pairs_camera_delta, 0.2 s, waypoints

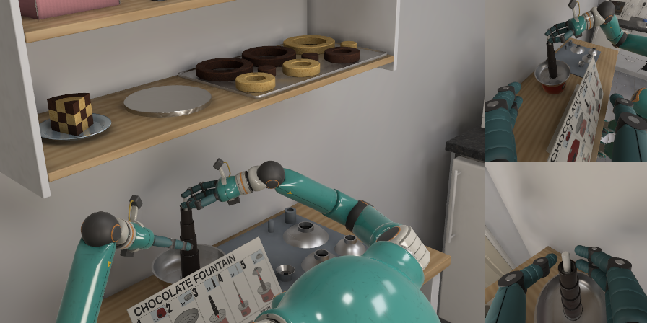R -145 105 1800, -93 30 20, 8 -37 93, 26, tips 0 -22 145, 12 21 147, -12 21 146. L -191 175 1497, 32 19 93, 93 12 -35, 126, tips 0 75 145, 12 -74 147, -12 -74 147. Base. Camera 2002, -4 -92 -40

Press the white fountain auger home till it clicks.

R: position x=+0 y=-1 z=-1 rotation rx=-0.1 ry=+4.3 rz=-8.1 grip=+1 thumb thumb_x=+0 thumb_y=+0 thumb_z=+0 index index_x=+0 index_y=+0 index_z=+0 middle middle_x=+0 middle_y=+0 middle_z=+0 | L: position x=+0 y=+0 z=+0
